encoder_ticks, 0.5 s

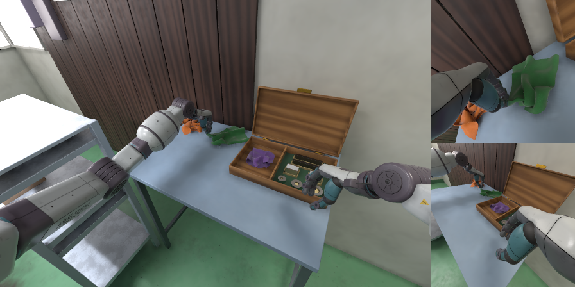R joints 125 62 -113 104 -70 36 -172, 710 -223 1013, -19 33 -92, 87 49 0, 34, tips 21 31 153, 30 85 154, 6 85 154. L joints 78 26 -26 56 34 -59 5, 1011 376 910, 11 -1 -99, -99 0 -11, 0, tips 21 -48 154, 30 -64 155, 6 -55 152. Torso joints 475. Base. Camera 239 -205 1554, 65 45 -61, 52 -85 -8
3469,2759,760,3233,1252,2458,88,34,21,31,153,30,85,154,6,85,154,2933,2348,1752,2681,2436,1374,2103,0,21,-48,154,30,-64,155,6,-55,152,475,0,0,2048

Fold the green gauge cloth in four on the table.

3468,2759,760,3233,1252,2458,88,34,21,31,153,30,85,154,6,85,154,2902,2384,1767,2787,2433,1336,2138,1,26,-85,137,28,-37,142,7,-49,148,475,0,0,2048
